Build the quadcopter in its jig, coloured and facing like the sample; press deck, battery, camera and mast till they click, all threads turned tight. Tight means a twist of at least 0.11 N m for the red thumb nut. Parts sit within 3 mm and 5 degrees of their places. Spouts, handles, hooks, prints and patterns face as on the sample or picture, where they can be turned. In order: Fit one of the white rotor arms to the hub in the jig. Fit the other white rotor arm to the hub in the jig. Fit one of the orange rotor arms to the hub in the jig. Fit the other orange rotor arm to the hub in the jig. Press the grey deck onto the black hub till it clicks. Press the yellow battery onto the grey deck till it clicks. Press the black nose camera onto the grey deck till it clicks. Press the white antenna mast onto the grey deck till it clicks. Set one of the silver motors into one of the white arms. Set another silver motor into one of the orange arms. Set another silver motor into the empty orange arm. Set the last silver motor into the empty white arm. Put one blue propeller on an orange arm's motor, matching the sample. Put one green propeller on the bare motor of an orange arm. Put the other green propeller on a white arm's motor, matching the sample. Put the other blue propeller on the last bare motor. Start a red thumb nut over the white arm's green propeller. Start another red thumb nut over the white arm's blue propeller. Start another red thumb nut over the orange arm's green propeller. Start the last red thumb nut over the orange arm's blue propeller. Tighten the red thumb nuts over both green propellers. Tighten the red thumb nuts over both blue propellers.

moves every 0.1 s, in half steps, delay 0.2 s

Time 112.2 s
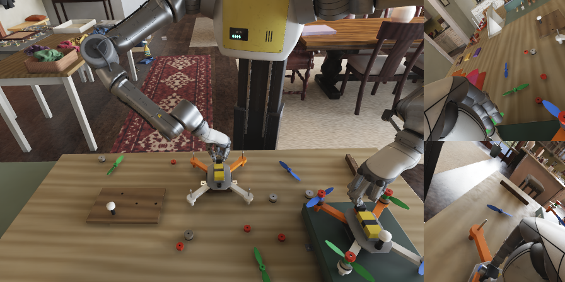C537 R500664434500600498600500498006t516536634i517567635m507549568r488547560e405571457 L588629356500600499588500548031t515473634i525426635m507426635r489456571e665524409

R500488503t505538481
Rt505538481i508462479
Rt505538481
Rt505538481
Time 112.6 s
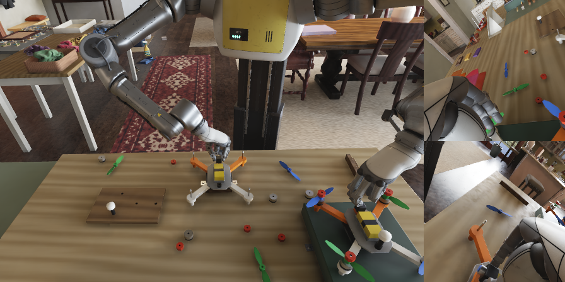C537 R500662434500600498600500498006t516536634i517567635m507549568r488547560e405570457 L588629356500600500588500548031t515473634i525426635m507426635r489456571e665524409

Rt505538481
R498502504t505538481
R497506507t505538481
R499508506t505538481
R499508506t505538481
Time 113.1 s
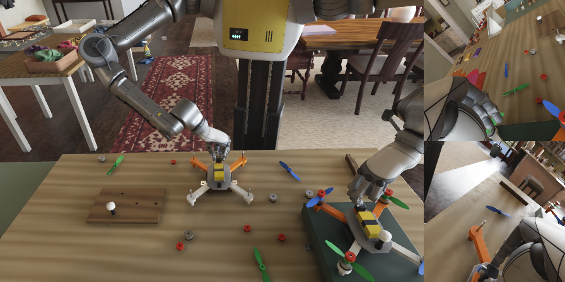C537 R499663434500600498600500498006t516536634i517567635m507549568r488547560e405570457 L588629356500600499588500548031t515473634i525426635m507426635r489456571e665524409

R500506503t505538481
Rt505538481
R500500503t505538481
Rt505538481
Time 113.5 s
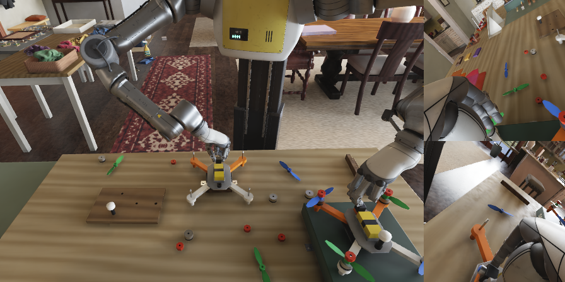C537 R499665434500600498600500498006t516536634i517567635m507549568r488547560e405571457 L588629356500600499588500548031t515473634i525426635m507426635r489456571e665524409

Rt505538481
Rt505538481
Rt504538481
R500502503498498501500t504538481
R500504503t504538481
